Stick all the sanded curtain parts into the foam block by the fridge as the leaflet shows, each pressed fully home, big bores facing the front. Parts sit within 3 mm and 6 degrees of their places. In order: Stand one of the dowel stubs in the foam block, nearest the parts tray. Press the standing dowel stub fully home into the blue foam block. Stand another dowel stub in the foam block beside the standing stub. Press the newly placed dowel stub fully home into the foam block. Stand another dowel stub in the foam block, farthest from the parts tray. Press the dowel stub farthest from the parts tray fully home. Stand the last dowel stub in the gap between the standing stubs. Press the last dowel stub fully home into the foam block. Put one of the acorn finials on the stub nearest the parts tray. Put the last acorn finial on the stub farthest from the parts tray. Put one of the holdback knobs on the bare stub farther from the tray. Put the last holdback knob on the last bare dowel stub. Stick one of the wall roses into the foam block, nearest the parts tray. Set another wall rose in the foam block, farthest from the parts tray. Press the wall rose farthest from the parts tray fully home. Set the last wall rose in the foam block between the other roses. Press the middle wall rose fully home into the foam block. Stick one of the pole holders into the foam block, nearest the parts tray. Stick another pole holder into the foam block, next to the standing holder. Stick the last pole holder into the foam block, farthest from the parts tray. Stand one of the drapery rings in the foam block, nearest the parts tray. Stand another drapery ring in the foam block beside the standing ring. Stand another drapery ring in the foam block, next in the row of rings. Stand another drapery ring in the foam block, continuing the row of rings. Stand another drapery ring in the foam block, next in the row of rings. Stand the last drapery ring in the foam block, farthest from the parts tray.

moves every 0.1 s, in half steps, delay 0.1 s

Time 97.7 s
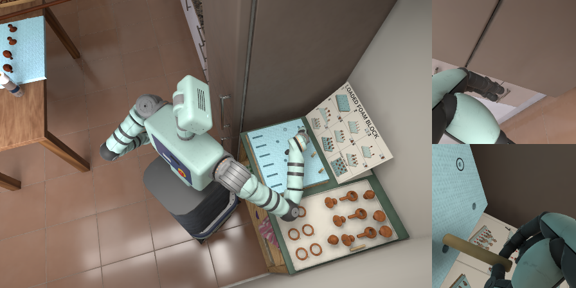C566 R608814401568573508492497600003t515527590i516547592m505538555e570799306 L409883445492594532426516435081t513510603i518411604m503410605e370792373

R513512515507476465500
R509516509506484476500
R504510504
Rt501503499i500497498m500500501
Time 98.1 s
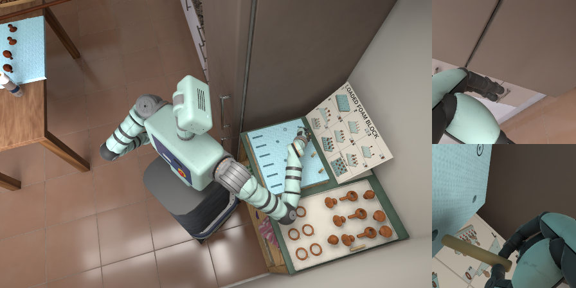C566 R612817405582552524473497596003t515527590i516547592m505538553e567801302 L409883445492594532426516435081t513510603i518411604m503410605e370792373

Rt501502499m500500502
R498498502m500499503
R498498502502500498500t500503499
R500504500506500497500t500504498
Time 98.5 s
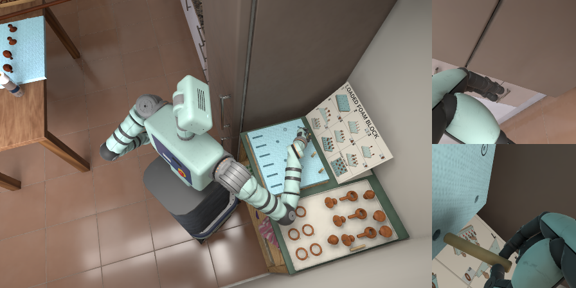C566 R612817405582551525473497596003t515527591i515547592m505537555e566801302 L409883445492594532426516435081t513510603i518411604m503410605e370792373

R500508500508500497500
Rm500501499
R500500500
Ri501496498
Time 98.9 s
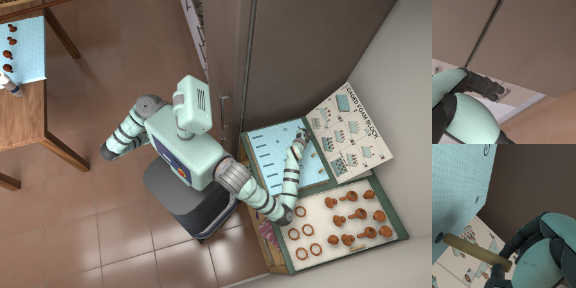C566 R612819405583549527473493596002t515527590i515547592m505537556e564804302 L409883445492594532426516435081t513510603i518411604m503410605e370792373

hold
hold
R500500500498500500500
R500502500494500497500
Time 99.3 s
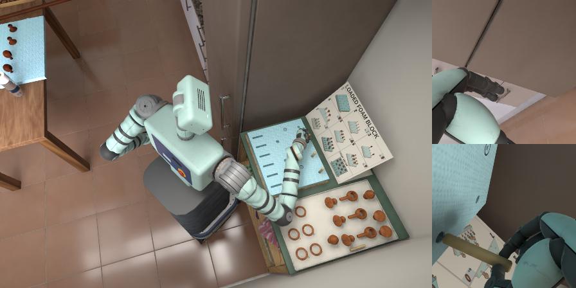C566 R612819405583549527473493596003t515527590i516547592m505538555e564804302 L409883445492594532426516435081t513510603i518411604m503410605e370792373

R500504500
R498504500498500500500
R498506500
R500506502
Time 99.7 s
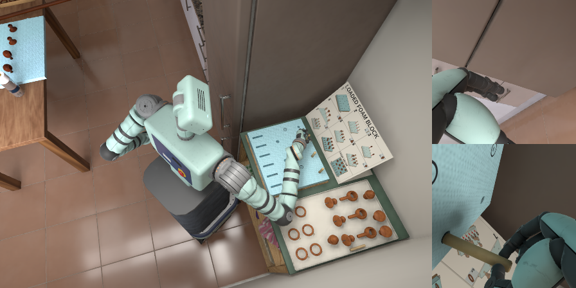C566 R612820405584548526473496596003t515527590i516547592m505538555e564804302 L409883445492594532426516435081t513510603i518411604m503410605e370792373

hold
hold
hold
R500506500
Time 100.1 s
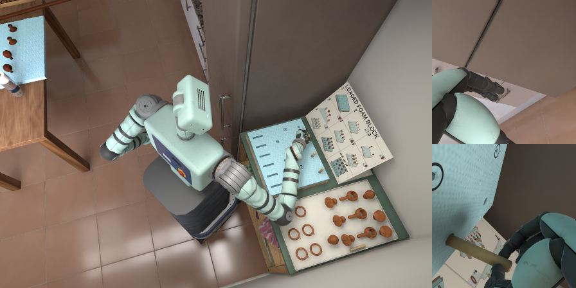C566 R612821405583549526473496596003t515527590i516547592m505538555e564804302 L409883445492594532426516435081t513510603i518411604m503410605e370792373

R498512500
R498514500
R500514500
R500508500
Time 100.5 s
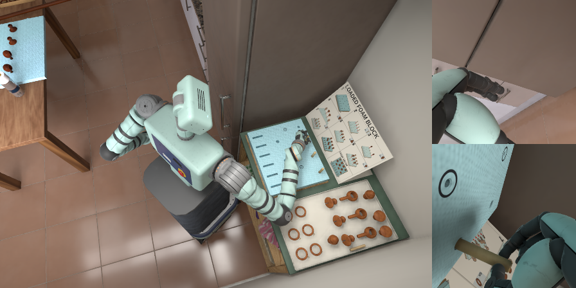C566 R612824405584549526473496596003t515527590i516547592m505538555e563805302 L409883445492594532426516435081t513510603i518411604m503410605e370792373

hold
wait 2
Rt500502500i500498499
Rt500501500i500499500
Rt500499500i500501500
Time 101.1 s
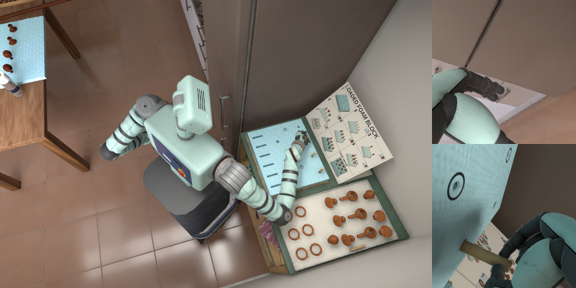C566 R612825405583549526473496596003t515527590i516547592m505538555e562806302 L409883445492594532426516435081t513510603i518411604m503410605e370792373

Rt500498500i500502500
Rt500497499i500502499
Rt500497500i500503500
Ri500505500m500500502
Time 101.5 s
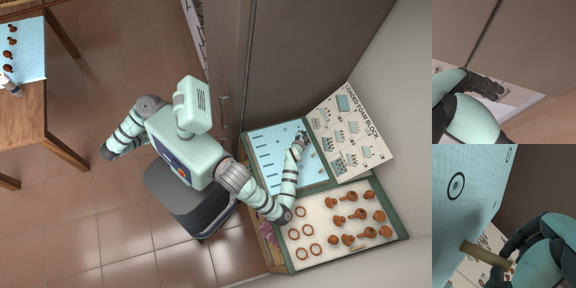C566 R612825405583549526473496596006t515525590i516549592m505538555e562806302 L409883445492594532426516435081t513510603i518411604m503410605e370792373

Rt500500501i499504500m500499504
R500494500t500501500m500500505
R500486500m500500504
R500478500m500500503
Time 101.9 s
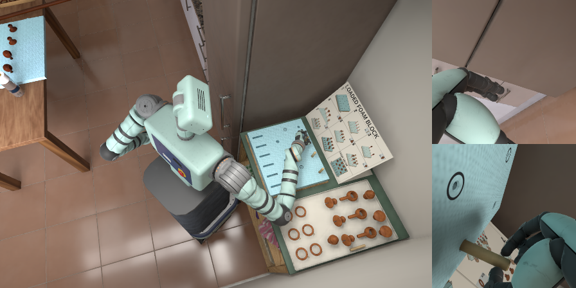C566 R612825405584549526473496596009t515524591i515554592m505537559e562806302 L409883445492594532426516435081t513510603i518411604m503410605e370792373

R502474498
R502478498
Rm500500501
hold
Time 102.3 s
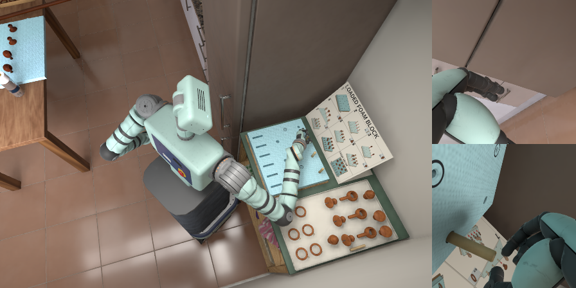C566 R612820405583549526473496596009t515524590i515554592m505537561e564803301 L409883445492594532426516435081t513510603i518411604m503410605e370792373

hold
Rt500505500i501495500
hold
Ri501495500
Ri501495500
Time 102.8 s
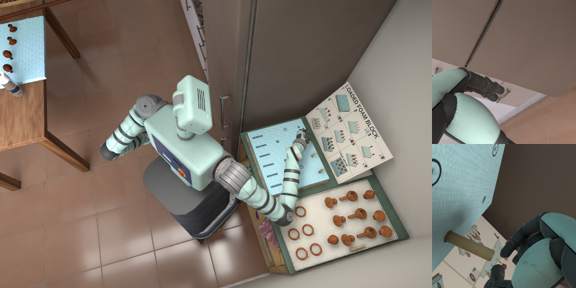C566 R612820405583549526473496596004t515527590i515551592m505537562e564803302 L409883445492594532426516435081t513510603i518411604m503410605e370792373

Ri500495500
Rt500502500i500495500
Rt500503500i500496499
Rt500504500
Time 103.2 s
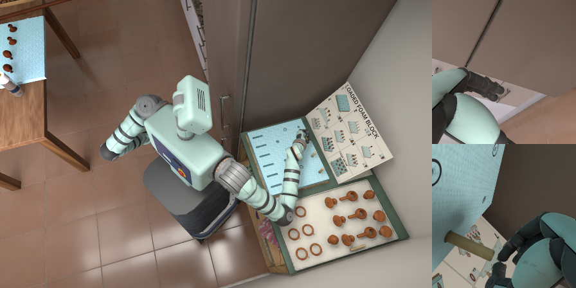C566 R612820405583549526473496596000t515529590i516545592m505537562e564803301 L409883445492594532426516435081t513510603i518411604m503410605e370792373

R500502500t500504500
R500510502t500504500i500499500
R502514502t500504500
R502518500t501503498i501496498
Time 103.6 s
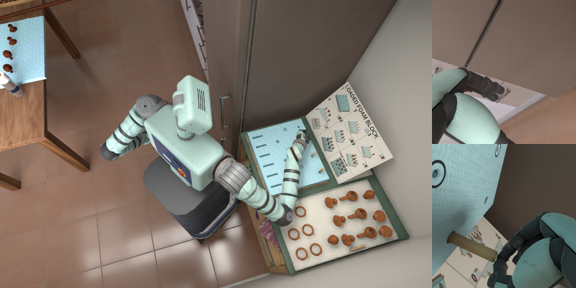C566 R613821405584548526473496596000t515533591i516543592m505537562e564804302 L409883445492594532426516435081t513510603i518411604m503410605e370792373

R504520500t501509494i502491494m500500498
R504522500t502514491i503486491m500500497
Rt502514490i503486490
Rt503513491m500500497
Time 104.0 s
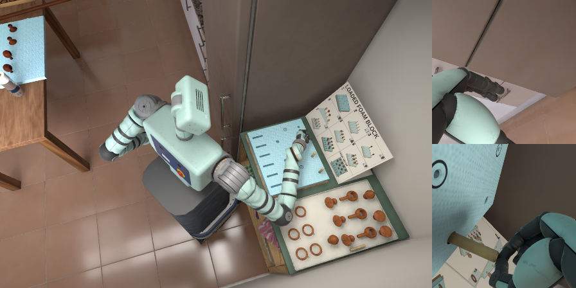C566 R613821405584548526472495596000t514535590i516543591m505537560e564804302 L409883445492594532426516435081t513510603i518411604m503410605e370792373

hold
R502514498t502511492i502488492
R500502498t501503497i501497497m500500501
R500494500t500493501i499508500m500500502
R500490500t500489501i498513501m500500505
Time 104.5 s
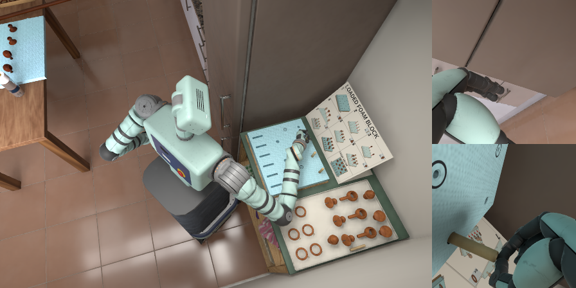C566 R612821405583549526472496596000t515535590i517543590m506537558e564804302 L409883445492594532426516435081t513510603i518411604m503410605e370792373

R498488500
R498490500i499506501
hold
R500496500
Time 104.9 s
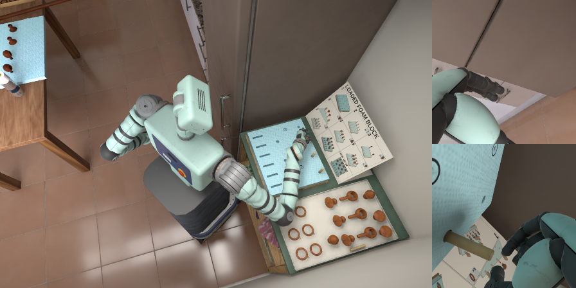C566 R612820405583549526473496596009t515525591i515555591m506537562e565803302 L409883445492594532426516435081t513510603i518411604m503410605e370792373

hold
hold
hold
hold
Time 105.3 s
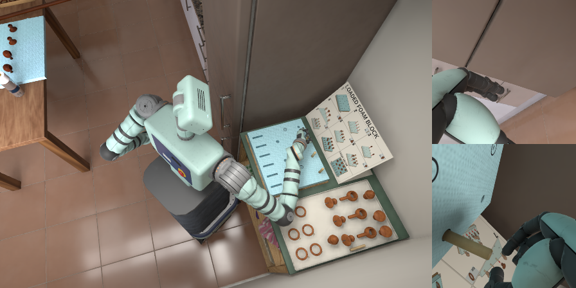C566 R613820405583549526473496596010t515524591i515555592m506537563e565803301 L409883445492594532426516435081t513510603i518411604m503410605e370792373

hold
R498510502
R500524502
R500528500
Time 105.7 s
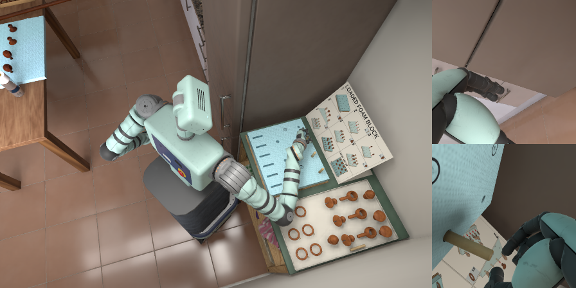C566 R612821405584549526473496596010t515524591i515555592m506537563e564803302 L409883445492594532426516435081t513510603i518411604m503410605e370792373

R500524500
R498514500
Re494506501
hold
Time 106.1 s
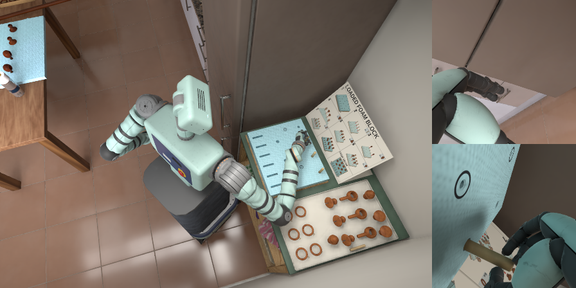C566 R613826405583549526473496596010t515524591i515555592m506537563e562806302 L409883445492594532426516435081t513510603i518411604m503410605e370792373

hold
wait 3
Rt500503500i500497500
Rt500505500i500495500
hold
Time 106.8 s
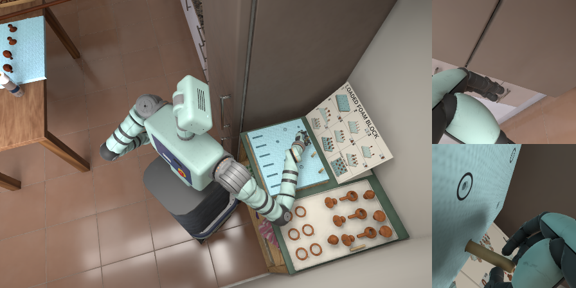C566 R612826405583549526473496596009t515524591i515555592m506537563e562806302 L409883445492594532426516435081t513510603i518411604m503410605e370792373

Ri501495500
Ri501495500
Rt500497499i500499499
Rt500501498i500497498m500500498
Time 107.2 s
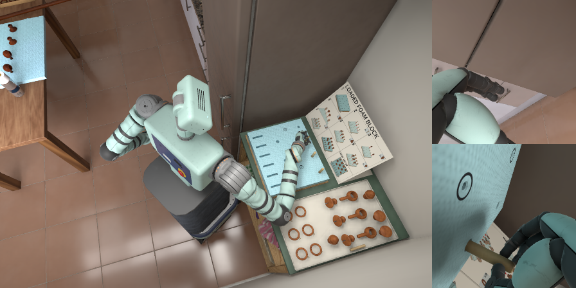C566 R612826405583549526473496596003t515528591i515549592m506537563e562806302 L409883445492594532426516435081t513510603i518411604m503410605e370792373

Rt501505497i501495497m500500497
Rt501507497i501495497
Rt501507497i501494497m500500497
Rt501507497
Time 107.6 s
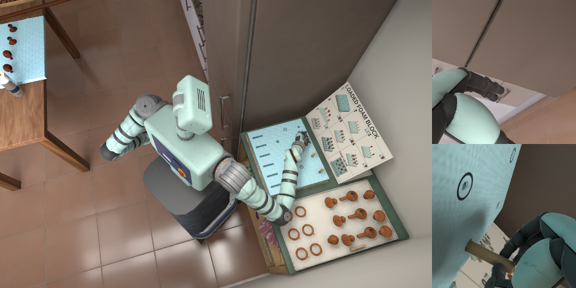C566 R612826405583549526473496596002t515528590i516548591m506537560e562806302 L409883445492594532426516435081t513510603i518411604m503410605e370792373

Rm500500497
Ri501493497
R500496502m500500497
R500492502
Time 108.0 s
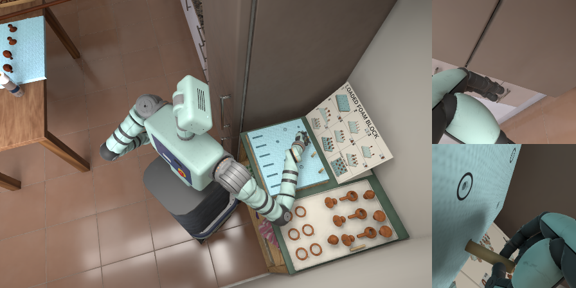C566 R612826405583549526473496596001t515528590i515548591m506537557e562806302 L409883445492594532426516435081t513510603i518411604m503410605e370792373

R500490500
Rm500500498
hold
hold
R498486502
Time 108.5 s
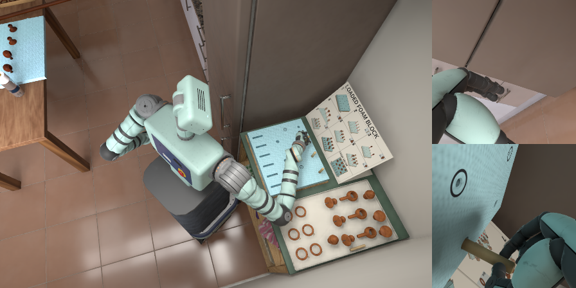C566 R613825405584549526473496596001t515528590i515547591m506537554e562806302 L409883445492594532426516435081t513510603i518411604m503410605e370792373

R498472502500498502500
R490462501497496510500
R480460502494496520500
R465472505489492535500
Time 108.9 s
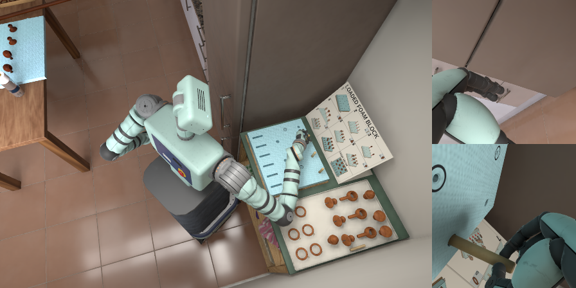C566 R611820405582551527471496596001t515528590i515547591m506537553e565802301 L409883445492594532426516435081t513510603i518411604m503410605e370792373

R455484508484488547500e549438509
R453490510481488551500
R451492510479488552500
R451492510479488552500
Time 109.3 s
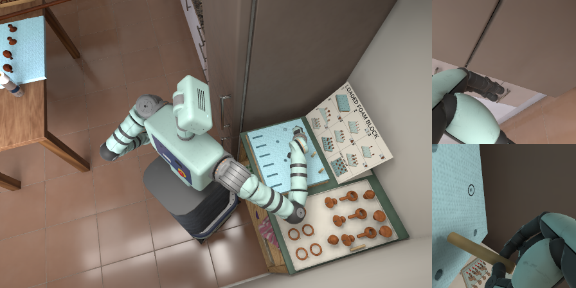C566 R602817406560576525466496594001t515528590i515547591m506537553e575790303 L409883445492594532426516435081t513510603i518411604m503410605e370792373

R451494510477486552500
R451494512477486552500
R451496512475488552500
R451498512473488550500
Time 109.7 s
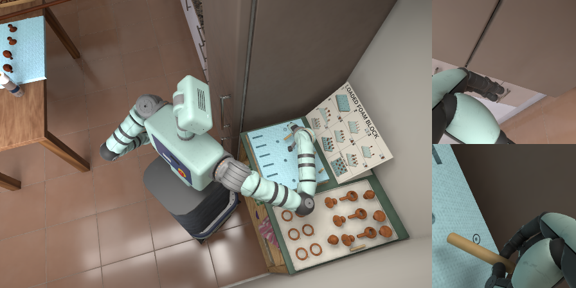C566 R590817408524596514458497591001t515528590i515547591m506537553e582781310 L409883445492594532426516435081t513510603i518411604m503410605e370792373

R451498514473488550500
R451502514473488550500
R451510512472488548500
R451522512472488544500
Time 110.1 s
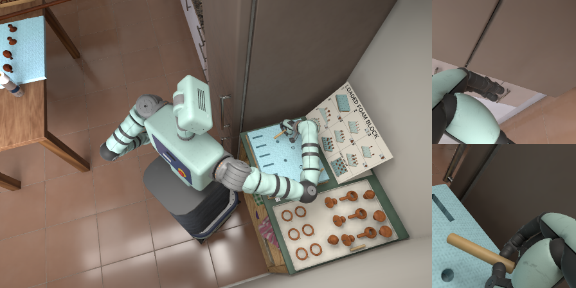C566 R578818410486599494451498587001t515529590i515547591m506537553e585779322 L409883445492594532426516435081t513510603i518411604m503410605e370792373

R455534512472488540500
R471538507482492526500
R486536503493498511500
R494522497
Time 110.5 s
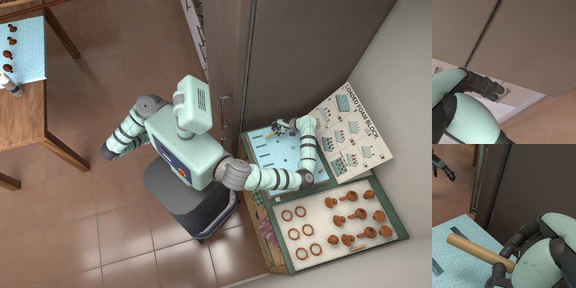C566 R568825411460588474444500583001t515529590i515547591m506537553e584783334 L409883446492594532426516435081t513510603i518411604m503410605e370792373

hold
R498498498500500498500
hold
R500498502
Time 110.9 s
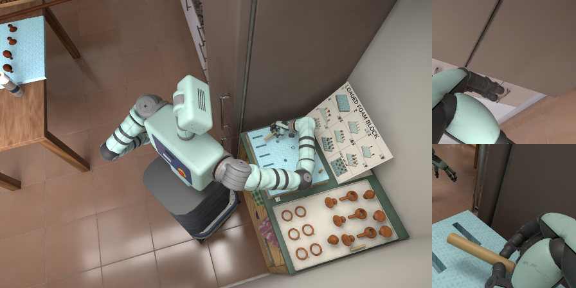C566 R567828411459587473444500583001t515528590i515547591m506537553e584784335 L409883445492594532426516435081t513510603i518411604m503410605e370792373

R500512502500498498500
R498528502502498498500
R498530502502498498500
R500526500
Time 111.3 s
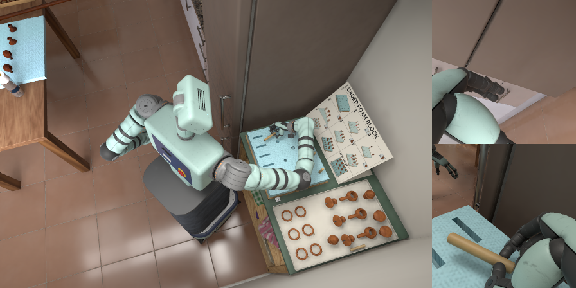C566 R567831411460588473443500582001t515528590i515547591m506537553e583786336 L409883445492594532426516435081t513510603i518411604m503410605e370792373

R500514500
hold
R498498500
hold
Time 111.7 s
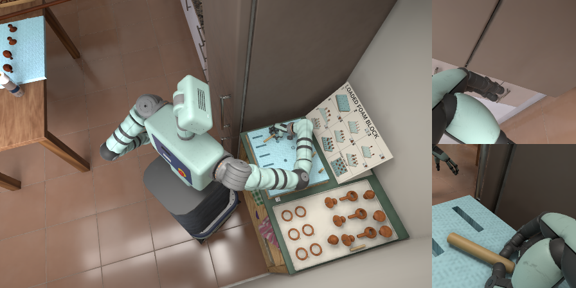C566 R567835412461588473443500582001t515528590i515547591m506537553e582788336 L409883445492594532426516435081t513510603i518411604m503410605e370792373

Rt500505498i501495497m500501499
Rt500502499i500498499m500501500
Rt500499500i500501500m500499500
Rt500499500i500501500m500499501
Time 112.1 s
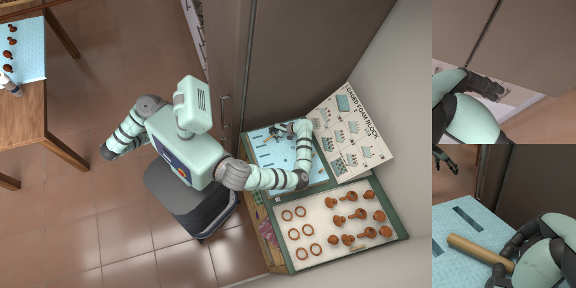C566 R567835412461588473443500582002t515528590i515548591m506538553e582788336 L409883445492594532426516435081t513510603i518411604m503410605e370792373

Rt500498500i500502500
Rt500497500i500502500
Rt500494501i499507499m500500501
Ri499507500m500500505
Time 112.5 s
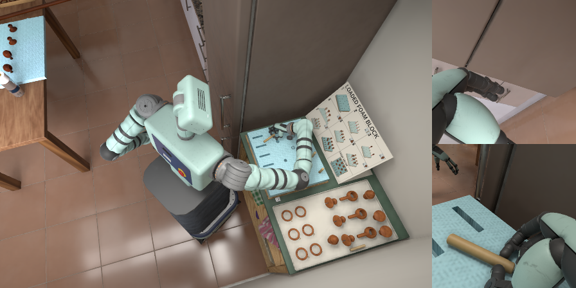C566 R567835412461588473443500582005t515526590i515550592m506537554e582788336 L409883445492594532426516435081t513510603i518411604m503410605e370792373

Rt499498500
Rm500500505
Rm500500504
hold
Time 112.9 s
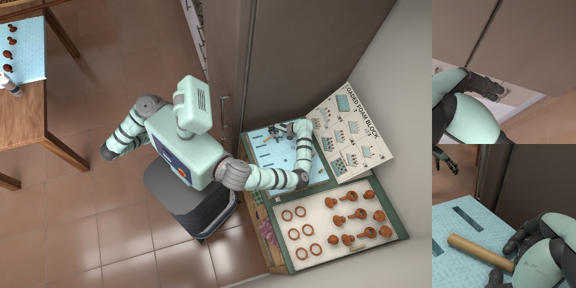C566 R567835412461588473443500582012t514522590i514557592m506537559e582788336 L409883445492594532426516435081t513510603i518411604m503410605e370792373

Rm499500502
hold
Rm500500501
R500496498
R500486498
R498474500
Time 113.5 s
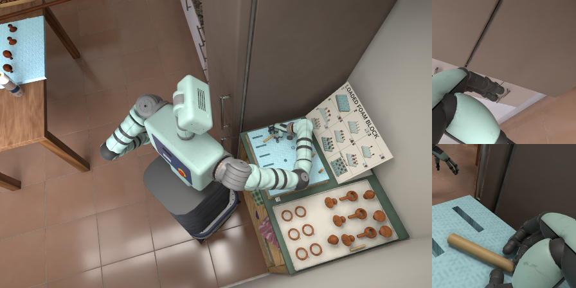C566 R567835412461588473443500582012t514522590i514557592m505536562e582788336 L409883445492594532426516435081t513510603i518411604m503410605e370792373

R498460500
R500450500500502500500
R504454498500512500500
R508464499500524500500
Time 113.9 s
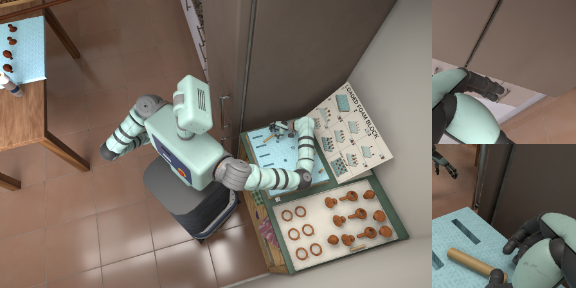C566 R567828412461588474444500583012t514522590i514557592m505536562e584784335 L409883445492594532426516435081t513510603i518411604m503410605e370792373

R512478499500538500500
R514490499502542500500
R510496499502528500500
hold
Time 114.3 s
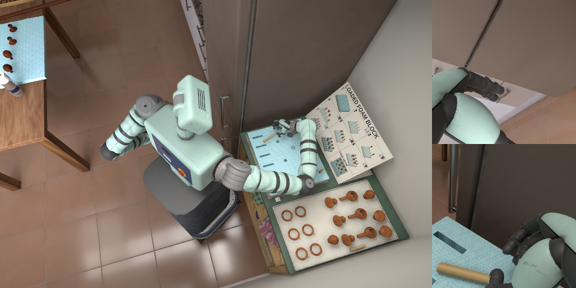C566 R570823412456589485466500594012t514522590i514557592m505536562e584782327 L409883445492594532426516435081t513510603i518411604m503410605e370792373

hold
R498498500
B500501499
B496507496
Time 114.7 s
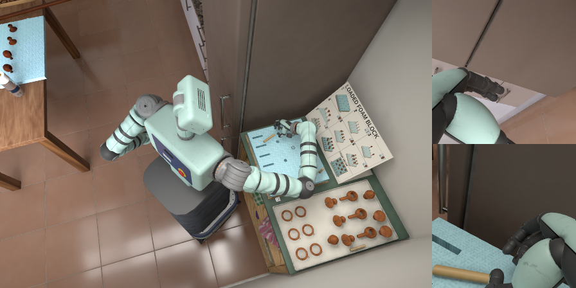C566 R570823412455588487470499596012t514522590i514557592m505536562e584782325 L409883445492594532426516435081t513510603i518411604m503410605e370792373

B489518489
B482530480
B477540474
B473546470
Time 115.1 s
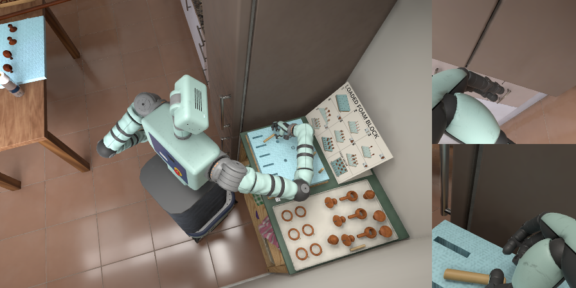C566 R565824410454588488474499597012t514522590i514557592m505536562e574782323 L405882449492594533423515438081t513510603i518411604m503410605e361792379

B472549468
B473548469
B475543472
B480535477
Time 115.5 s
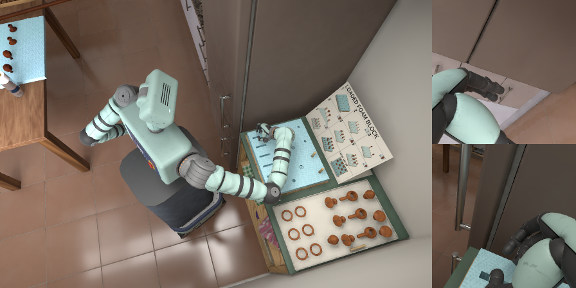C566 R543822407454589493483499599012t514522590i514557592m505536562e547782320 L388883461496594533418516445081t513510603i518411604m503410605e340792395

B486524485
B493511493
hold
hold
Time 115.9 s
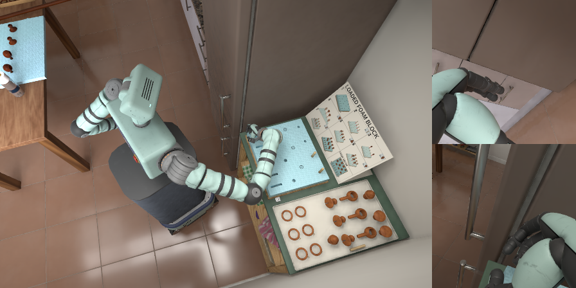C566 R532822407454589495488500599012t514522590i514557592m505536562e532782318 L380883468498594533415516449081t513510603i518411604m503410605e330792404

hold
hold
hold
hold
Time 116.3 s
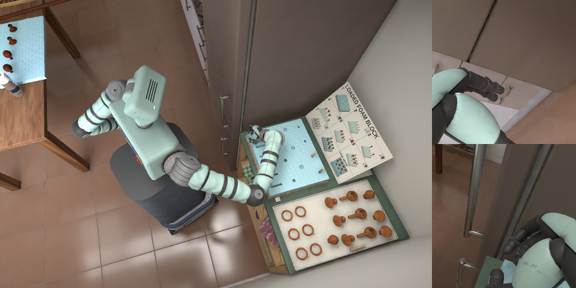C566 R534823406453588495488499599012t514522590i514557592m505536562e532782318 L382883468497594533415516449081t513510603i518411604m503410605e330792404

hold
hold
R510498497500524500500
R518498494500550500500
